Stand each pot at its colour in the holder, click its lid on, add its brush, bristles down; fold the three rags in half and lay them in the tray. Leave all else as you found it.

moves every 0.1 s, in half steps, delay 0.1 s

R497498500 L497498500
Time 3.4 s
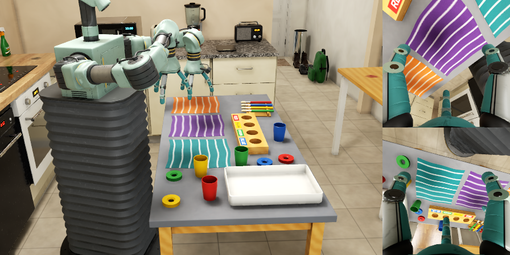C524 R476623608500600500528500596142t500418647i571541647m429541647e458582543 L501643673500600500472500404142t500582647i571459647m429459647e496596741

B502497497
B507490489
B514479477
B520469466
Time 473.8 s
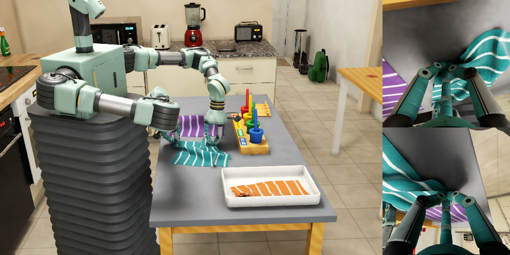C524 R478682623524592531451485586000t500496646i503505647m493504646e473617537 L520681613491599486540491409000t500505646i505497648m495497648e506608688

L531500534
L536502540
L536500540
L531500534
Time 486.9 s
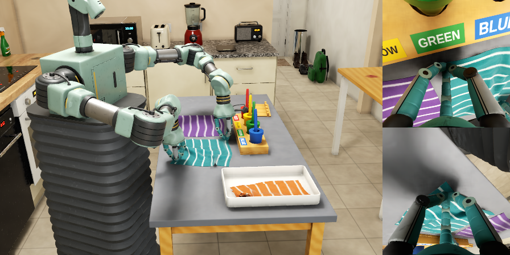C524 R480682583507598517485484598000t500497645i502507646m492503645e465614505 L534681628507598483532481407000t500505646i505497648m495497648e499607700

R488500465
R483500451
R483500448
R485500457
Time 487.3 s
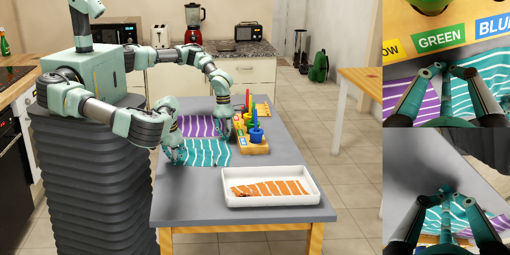C524 R479682578507598518485484597000t500498645i501508646m492504646e461613499 L534681628507598483532481407000t500505646i505497648m495497648e499607700

R490500471
hold
hold
hold
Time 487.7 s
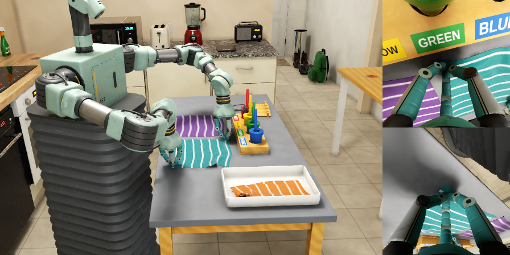C524 R477682574507598518485483597000t500498645i501508646m492504646e459613496 L534681628507598483532481407000t500505646i505497648m495497648e499607700

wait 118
R499490499 L499490501
R500480500 L497480500
R510470505504502502500 L485470495496496501500
R524466511507504505500t500526481i469475467m533482470 L469464487493492504500
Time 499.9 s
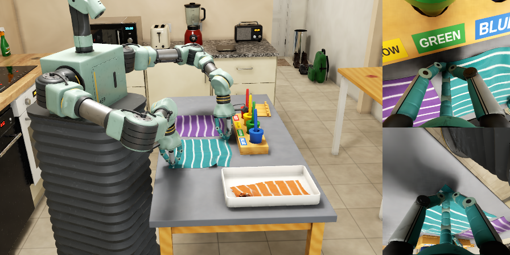C524 R478681574507598518485484597000t500498645i501508646m492503646e460611496 L534680628507598483532482407000t500505646i505497648m495497648e498606700

R544472519513506505500t500528478i467474463m536481466 L446472476485484508500
R564480529517508506500 L428482468481480512500
R576490533521508508500 L415492463477476513500t500489494i485509489m514509489
R582494537522510510500 L413494463475474514500t500492495i489507491m511507491
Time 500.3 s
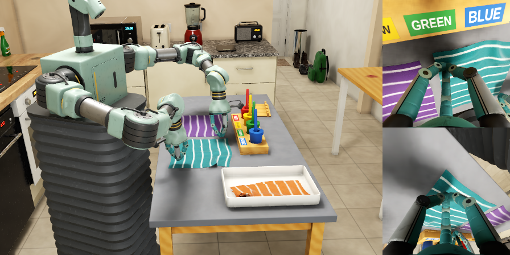C524 R486676578504597524489476596000t500498645i501507646m492503646e461612498 L525676624504597475541476412000t500505646i505497648m495497648e496607704

R580494535521510508500 L411494462475474514500t500493496i491506492m508506492
R576494533521510508500t500523483i472478471m531484474 L415496463475474514500t500491495i488507491m511508491
R562498527517508506500t500517488i478482480m524488482 L428498468478478512500t500496498i494504496m506504496
R549502521515506505500t500511493i486486488m517492489 L443504476482482510500t500497498i495503497m505504497
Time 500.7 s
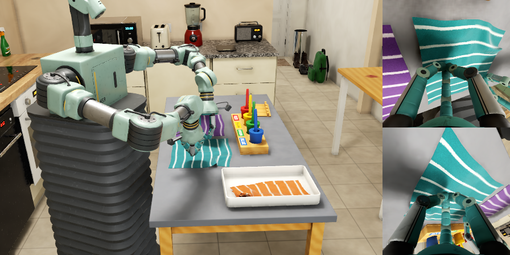C524 R500676584500593536496464593000t500498645i501508647m492503646e463616503 L511675618502593462556468424000t500506646i506496647m494496647e492610708

R531514513t500504497i493491494m509497495 L463512483
R515522508t500501499i498495498m504501499 L476522489m505504497e502510496
R507528505t500501499m504501499 L488528492499498501500
R500526503 L494526497
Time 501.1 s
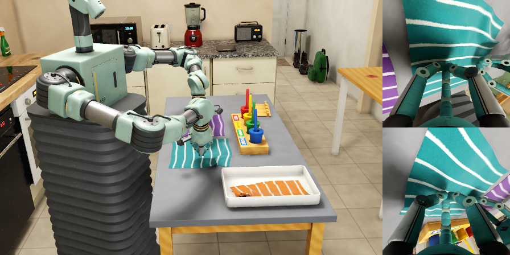C524 R505678587499591541499459591000t500495646i503507647m491504647e464620506 L504678615500590457562466429000t500507646i507496648m494496647e491612708

R497518500m504500498 L496518498
L497508500t500497498
Rt500504498i496495497m505499498 Lt500496498i492505496m507505496
Rt500514492i482487486m518491488 Lt500485492i477513486m522513486
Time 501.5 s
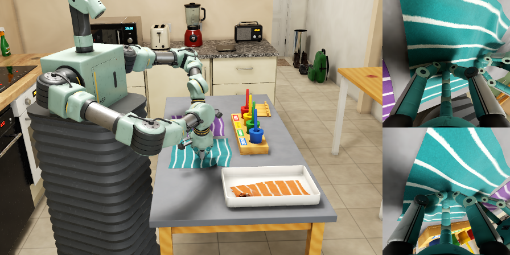C524 R505682587500591541499459591000t500495646i504507647m491504646e463621506 L504681615501590457563466430000t500507646i506496647m494496647e491613708

Rt500525483i470479472m530484475 Lt500474483i465520471m534520471
Rt500530478i465476463m536481466 Lt500468477i460523460m540523460
R498498513 L497498484
R498498537 L498498459
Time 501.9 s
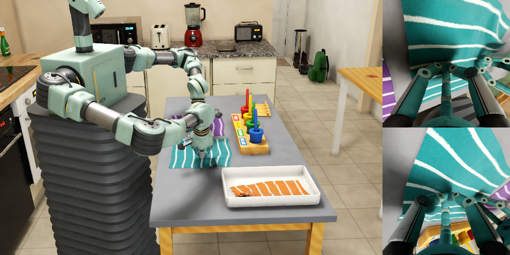C524 R505682587500591541499459591000t500497645i500507646m492502645e463621507 L504681615501590457563466430000t500505646i505497648m495497648e491613708

R496498547 L498498450i460523459
R497496535 L498498462t500469478m540524460
Rt500522484i475477473m531486475
Rt500524483i474476471m532485473 Lm540524459
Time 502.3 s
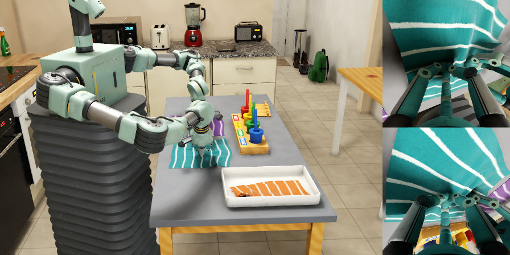C524 R505682593499591541499459591000t500498645i499508646m491502645e466622511 L504681609500590457563466430000t500505646i505497648m495497648e495615703

Rt500528479i469474464m536483467 L497500497t500469477m540524458
Rm537482467
hold
hold
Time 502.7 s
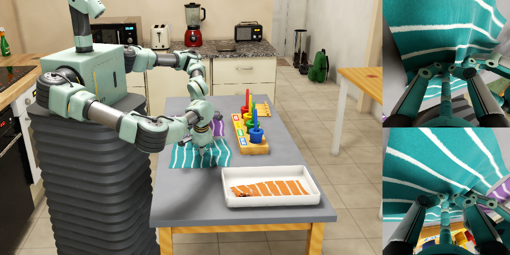C524 R505682593500591541499459591000t500498645i498508645m491501646e466622511 L504681608501590457563466430000t500505646i505497648m495497648e495615703

hold
Rt500524482i474476470m534485471
Rt500519487i480479478m528489479
Rt500513491i487483486m520493486
Rt500506495i495487493m512498493
Rt500500499i503492499m504503499
Rt500502499i501492498
Rt500515492i484485486m520493488
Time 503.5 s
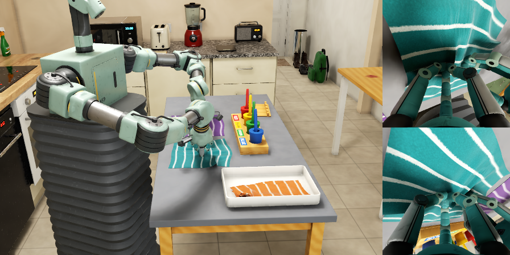C524 R505682593500591541499459591000t500494646i503506646m490503646e466622511 L504681608501590457563466430000t500505646i505497648m495497648e495615703

Rt500526482i471478471m532485473
Rt500530478i467476464m536482466
hold
Rm536484467
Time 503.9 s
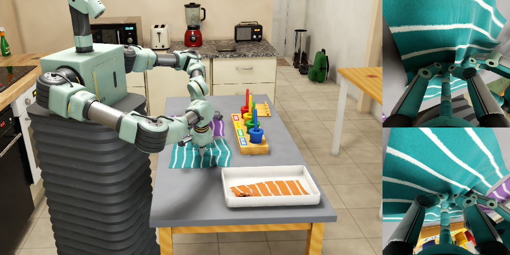C524 R505682593500591541499459591000t500498644i496508644m490500645e466622511 L504681608501590457563466430000t500505646i505497648m495497648e495615703

Rt500524482i477476472m534486471
Rt500510492i496481490m522502486
Rt500500499i507485500m510509498
Rt500490505i518491509m501515505
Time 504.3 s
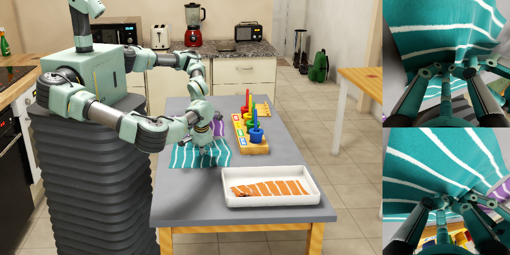C524 R505682593500591541499459591017t500512637i480508634m497485639e466622511 L504681608501590457563466430000t500505646i505497648m495497648e495615703

Rt500483509i525495514m496519508
Rt500484508i524495513
Rt500503498i504487500m517508494
Rt500517489i490481486m531499480
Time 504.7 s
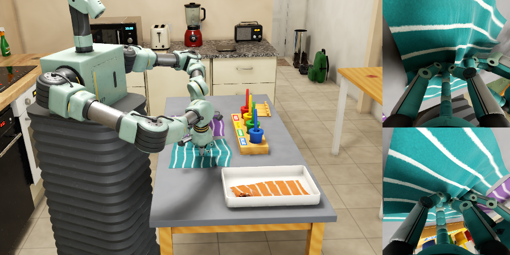C524 R505681593500591541499459591006t500502643i486505638m490489644e466622511 L504681608501590457563466430000t500505646i505497648m496497648e495615703

Rt500524482i483477475m539495468
Ri484477476m538495469
Rt500520484m535497472
hold
Rm535497473
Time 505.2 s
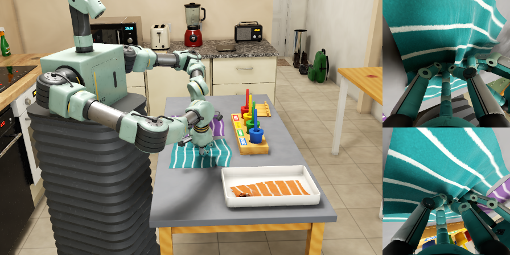C524 R505682593500591541499459591012t500509641i482506637m495486641e466622511 L504681608501590457563466430000t500505646i505497648m495497648e495615703

Ri486476477
Rt500487506i523496511m500517506
Rt500484507i525496512m498518507
Rm498517506
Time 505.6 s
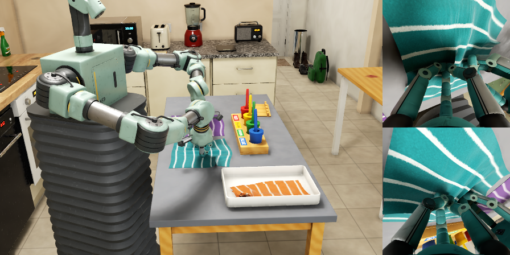C524 R505681593500591541499459591010t500506642i484506638m494486642e466622511 L504681608501590457563466430000t500505646i505497648m495497648e495615703

Rt500509495i498483494m521505489
Rt500521486i486477480m534498474
Rt500523483i483476475m537496470
hold
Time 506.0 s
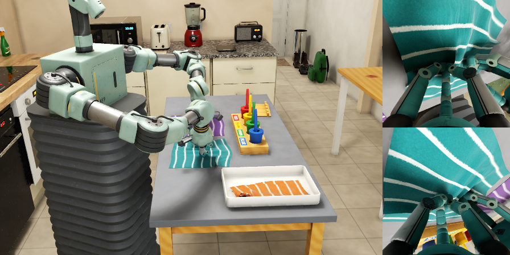C524 R505682593500591541499459591014t500510641i481507637m496486640e466622512 L504681609501590457563466430000t500505646i505497648m495497648e495615703

Rt500518484m533497473
Rt500513488i491476481m530500476
Ri492476481
Rt500481509i527496513m497519508
hold
Rt500500499i505484497m519507491
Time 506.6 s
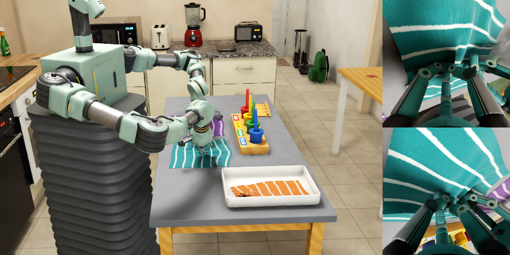C524 R505682593500591541499459591018t500512639i479506636m496483641e466622511 L504681608501590457563466430000t500505646i505497648m495497648e495615703

R499500499t500511492i494480488m528503482
Rt500520485i486476477m536499471
hold
hold
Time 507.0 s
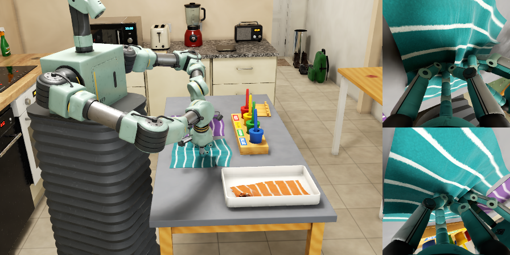C524 R505682593500591541499459591019t500513639i478505635m498483639e466622512 L504681609501590456563466430000t500505646i505497648m495497648e495615703

Rt500514487i491477481m530501476
Ri493477483
Rm529501478
hold
Rt500512489m529502478
hold
Rt500511489
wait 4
Rt500512489
hold
hold
hold
